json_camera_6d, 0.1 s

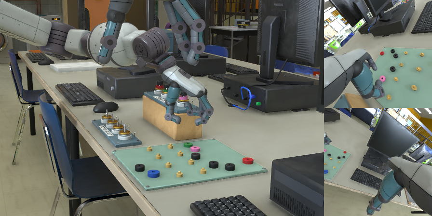R -23 -90 750, -1 97 23, 98 -4 19, 119, tips 21 -14 152, 30 130 154, 6 130 155. L 75 47 1309, 0 97 23, -96 -6 28, 22, tips 24 -29 134, 25 -88 136, 8 -54 93. Base. Camera 428, 1 -97 -23
{"right": {"position": [-0.023, -0.090, 0.750], "rotation": [-0.196, -0.226, 0.954, 0.981, -0.038, 0.192], "gripper": 0.119, "thumb": [0.021, -0.014, 0.152], "index": [0.030, 0.130, 0.154], "middle": [0.006, 0.130, 0.155]}, "left": {"position": [0.075, 0.047, 1.309], "rotation": [-0.282, 0.225, -0.933, -0.959, -0.063, 0.275], "gripper": 0.022, "thumb": [0.024, -0.029, 0.134], "index": [0.025, -0.088, 0.136], "middle": [0.008, -0.054, 0.093]}, "base": [0.000, 0.000, 0.000]}

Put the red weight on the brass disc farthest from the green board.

{"right": {"position": [-0.023, -0.090, 0.749], "rotation": [-0.196, -0.228, 0.954, 0.981, -0.038, 0.192], "gripper": 0.119, "thumb": [0.021, -0.014, 0.152], "index": [0.030, 0.130, 0.154], "middle": [0.006, 0.130, 0.155]}, "left": {"position": [0.122, 0.056, 1.284], "rotation": [-0.198, 0.235, -0.952, -0.980, -0.026, 0.197], "gripper": 0.022, "thumb": [0.023, -0.027, 0.133], "index": [0.026, -0.087, 0.135], "middle": [0.009, -0.054, 0.093]}, "base": [0.000, 0.000, 0.000]}
